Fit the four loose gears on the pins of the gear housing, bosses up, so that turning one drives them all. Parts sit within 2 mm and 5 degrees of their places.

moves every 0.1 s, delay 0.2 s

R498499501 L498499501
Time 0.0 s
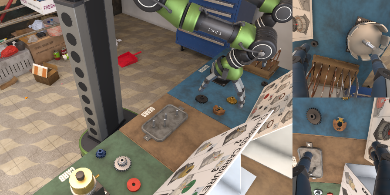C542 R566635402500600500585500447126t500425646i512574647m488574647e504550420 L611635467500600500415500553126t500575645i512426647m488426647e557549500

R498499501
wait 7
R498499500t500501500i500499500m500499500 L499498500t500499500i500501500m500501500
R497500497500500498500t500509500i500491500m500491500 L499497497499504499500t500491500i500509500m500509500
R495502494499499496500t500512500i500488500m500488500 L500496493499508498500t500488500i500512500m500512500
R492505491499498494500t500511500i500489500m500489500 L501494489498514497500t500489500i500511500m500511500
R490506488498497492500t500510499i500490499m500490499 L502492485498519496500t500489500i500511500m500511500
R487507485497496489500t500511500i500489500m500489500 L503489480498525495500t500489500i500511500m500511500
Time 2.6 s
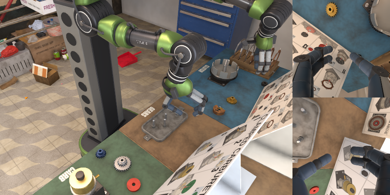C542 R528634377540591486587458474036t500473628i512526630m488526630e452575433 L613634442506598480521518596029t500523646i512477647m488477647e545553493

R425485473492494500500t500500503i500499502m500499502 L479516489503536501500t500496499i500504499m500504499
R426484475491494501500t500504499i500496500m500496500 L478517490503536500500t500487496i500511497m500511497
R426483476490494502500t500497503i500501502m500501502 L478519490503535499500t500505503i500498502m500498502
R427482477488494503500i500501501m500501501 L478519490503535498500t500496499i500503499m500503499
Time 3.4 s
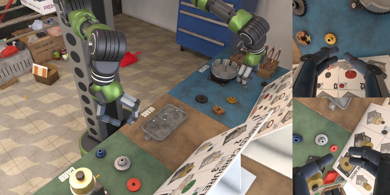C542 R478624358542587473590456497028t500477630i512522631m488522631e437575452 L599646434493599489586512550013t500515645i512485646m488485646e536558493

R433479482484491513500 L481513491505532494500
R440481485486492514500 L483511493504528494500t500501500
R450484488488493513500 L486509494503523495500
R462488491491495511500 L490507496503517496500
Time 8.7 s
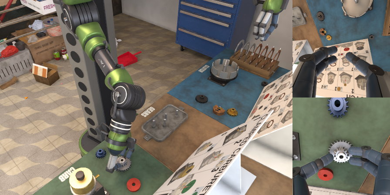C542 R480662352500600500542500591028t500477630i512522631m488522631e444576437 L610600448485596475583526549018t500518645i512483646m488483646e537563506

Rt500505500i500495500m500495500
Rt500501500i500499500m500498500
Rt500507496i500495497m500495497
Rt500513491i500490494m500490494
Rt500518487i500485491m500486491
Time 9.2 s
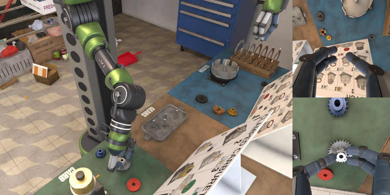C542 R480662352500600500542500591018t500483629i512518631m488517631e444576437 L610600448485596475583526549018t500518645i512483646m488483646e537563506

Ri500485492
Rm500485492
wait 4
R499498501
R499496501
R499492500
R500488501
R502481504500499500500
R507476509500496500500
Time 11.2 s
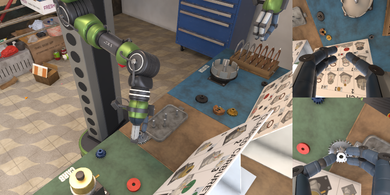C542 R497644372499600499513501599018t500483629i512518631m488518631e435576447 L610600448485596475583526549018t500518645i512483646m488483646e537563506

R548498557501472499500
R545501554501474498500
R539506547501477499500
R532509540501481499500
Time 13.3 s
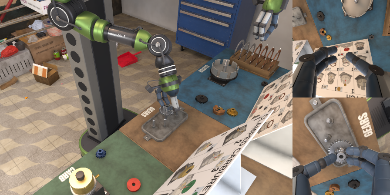C542 R518651402500600500457500590018t500483629i512518631m488518631e431575445 L610600448485596475583526549018t500518645i512483646m488483646e537563506

R499506500
R499507501
R499509501
R499510501
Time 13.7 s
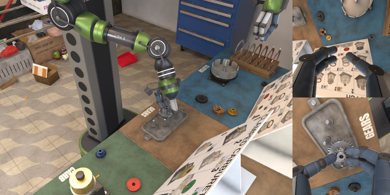C542 R518653402500600500457500590018t500483629i512518631m488518631e431575445 L610600448485596474583526549018t500518645i512483646m488483646e537563506

R499510501
R499510501
R500509501
R500508501
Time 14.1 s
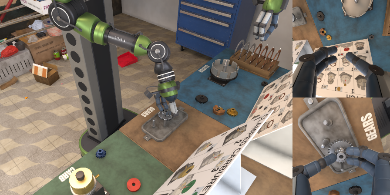C542 R518657402500600500457500590018t500483629i512518631m488517631e432576445 L610600448485596475583526549018t500518645i512483646m488483646e537563506

hold
hold
hold
R499500501t500514492i500488494m500488494
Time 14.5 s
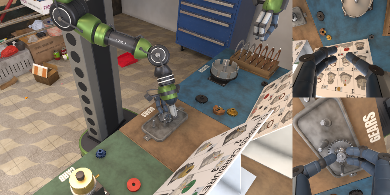C542 R518659402500600500457500590018t500483629i512518631m488517631e433576444 L610600448485596475583526549018t500518645i512483646m488483646e537563506

Rt500505497i500496498m500496498
Rt500499500i500501500m500501500
Rt500498500i500502500m500502500
Rt500496500i500504500m500504500
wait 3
R500498500
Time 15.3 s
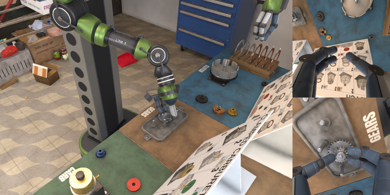C542 R518660402500600500457500590025t500479629i512521631m488521631e433576444 L610600448485596474583526549018t500518645i512483646m488483646e537563506

R500494500
R500487500
R499477500
R499470501
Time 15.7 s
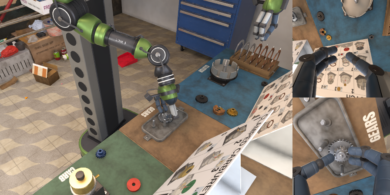C542 R518658402500600500457500590026t500478629i512521631m488521631e432576445 L610600448485596474583526549018t500518645i512483646m488483646e537563506

R499469501
R499474501
R499483500
hold
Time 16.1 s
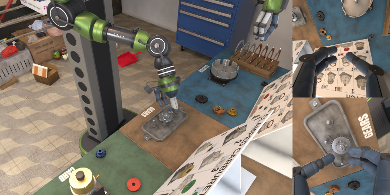C542 R518648402500600500457500590026t500478629i512521631m488521631e430575445 L610600448485596474583526549018t500518645i512483646m488483646e537563506

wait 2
Rt500499501
Rt500493507i500506506m500506506
Rt500476516i500522515m500522515
Rt500459516i500540516m500541516
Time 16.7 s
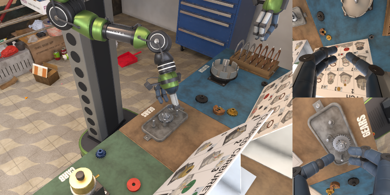C542 R518647402500600500457500590027t500478630i512521631m488521631e430575445 L610600448485596474583526549018t500518645i512483646m488483646e537563506

Rt500458510i500545509m500545509
hold
Rt500484498i500516498m500516498
hold
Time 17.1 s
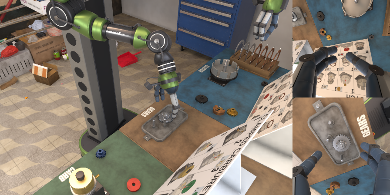C542 R518647402500600500457500590112t500435647i512564648m488564648e430575445 L610600448485596474583526549018t500518645i512483646m488483646e537563506

hold
R504496504t500504500i500496500m500496500
R509492507500500499500t500512500i500488500m500488500
R517489511t500512500i500488500
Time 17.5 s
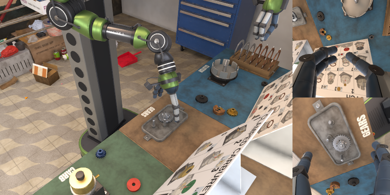C542 R518647402500600500457500590126t500426645i512573647m488573647e430575445 L610600448485596475583526549018t500518645i512483646m488483646e537563506

R522489515501500499500t500511499i500489499m500489499
R529490520t500511500i500489500m500489500
R534493524502499500500t500511500i500488500m500489500
R541496529501498500500t500512500i500488500m500488500
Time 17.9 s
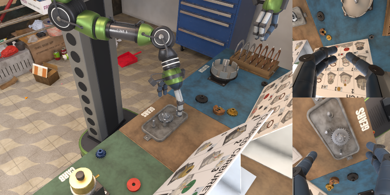C542 R524643405501600500457500590102t500440646i512559647m488559647e434576443 L610600448485596475583526549018t500518645i512483646m488483646e537563506

R545500532501498499500t500511500i500488500m500489500
R547505534501498499500t500511500i500488500m500488500
R545510534t500512500i500488500m500488500
R540515531500498500500t500512500i500488500m500488500
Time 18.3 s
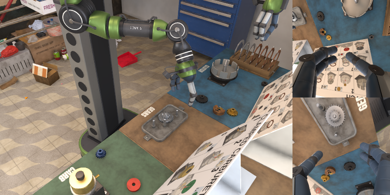C542 R538643415501600501455500589075t500453646i512545647m488546647e446576441 L610600448485596475583526549018t500518645i512483646m488483646e537563506

R534518528499499501500t500512500i500488500m500488500
R527519523t500512500i500488500m500488500
R522517519499499500500t500512500i500488500m500488500
R517514516t500513500i500488500m500487500
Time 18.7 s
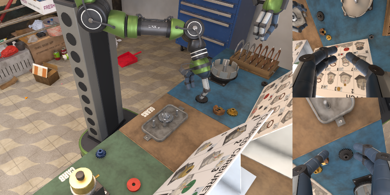C542 R551648425500600501454500589047t500467646i512531647m488532647e459574441 L610600448485596475583526549018t500518645i512483646m488483646e537563506

R514511513t500504499i500497499m500497499
R510507509t500513495i500490497m500489497
R507505506t500503499i500498499m500498499
Rt500512497i500491498m500490498
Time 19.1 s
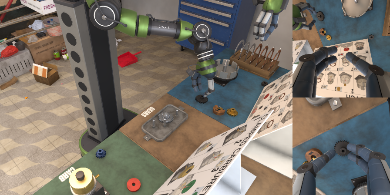C542 R557653431500600500453500588025t500479645i512520646m488521646e466573443 L610600448485596474583526549018t500518645i512483646m488483646e537563506

Rt500497503i500500502m500500502
Rt500504499i500496499m500496499
Rt500494502i500503501m500503501
Ri500502501m500502501
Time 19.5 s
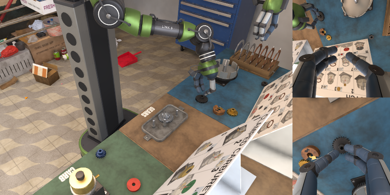C542 R559654432500600500453500588012t500486644i512515646m488515646e468573443 L610600448485596474583526549018t500518645i512483646m488483646e537563506

hold
Rt500498501
hold
hold
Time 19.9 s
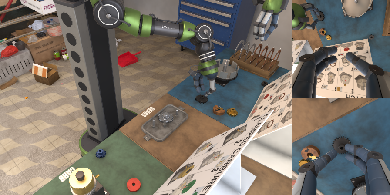C542 R559654432501600500453500588019t500482646i512517647m488517647e468573443 L610600448485596474583526549018t500518645i512483646m488483646e537563506

hold
R499504499
R499509499500500501500
R499513499
R499513500
R498511500
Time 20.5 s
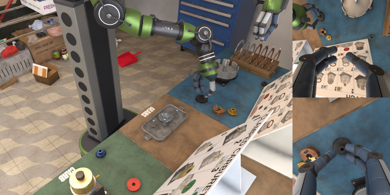C542 R559656431500600500453500588019t500482646i512517647m488517647e469572443 L610600448485596474583526549018t500518645i512483646m488483646e537563506

R499508500
hold
hold
R499500500
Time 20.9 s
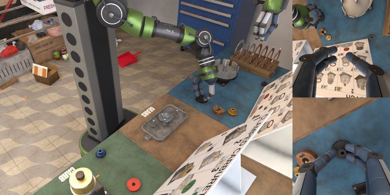C542 R559660431499600500453500588019t500482646i512517647m488517647e470572443 L610600448485596474583526549018t500518645i512483646m488483646e537563506

Rt500504500i500496500m500495500
Rt500505500i500495500
Rt500505500i500495500m500494500
Rt500505500i500494500m500497500
Rt500505500i500494500m500499500
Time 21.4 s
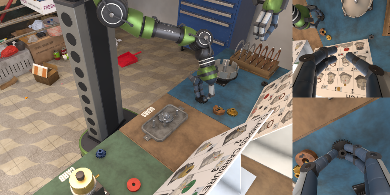C542 R559660431500600500453500588011t500486646i512513647m488514647e470572443 L610600448485596474583526549018t500518645i512483646m488483646e537563506

Rt500502499i500498499m500497499
Rt500506497i500496497m500493497
Rt500510495i500493496m500490496
Ri500492496
Rt500510496i500492497
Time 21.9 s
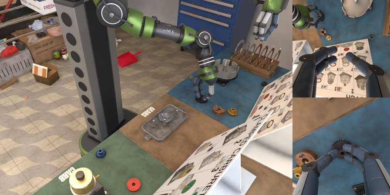C542 R559660431500600500453500588007t500488645i512511646m488512647e470572443 L610600448485596474583526549018t500518645i512483646m488483646e537563506

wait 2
R499495500
R499491500
R498483499
R497478496500501500500
R490474487500505500500
